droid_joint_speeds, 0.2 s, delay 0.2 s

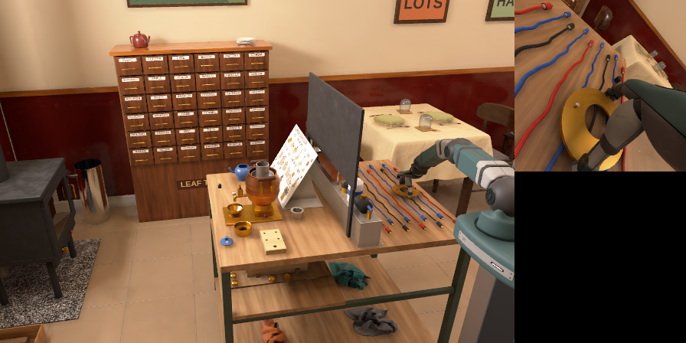R joints 106 84 42 16 1, -142 -737 13, 0 -1 -100, -29 -96 1, 96, tips 16 -21 118, 21 114 119, 4 114 120. Torso joints 703. Base. Camera 996 806 974, -22 -88 -43, -97 25 -1

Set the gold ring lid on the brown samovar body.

[0.00, -0.09, 0.09, 0.00, 0.00, 0.00, -0.001, 0.011, 0.001, 0.004, -0.007, 0.002, 0.000, -0.006, 0.001, 0.000, 0.000, 0.000, 0.00]
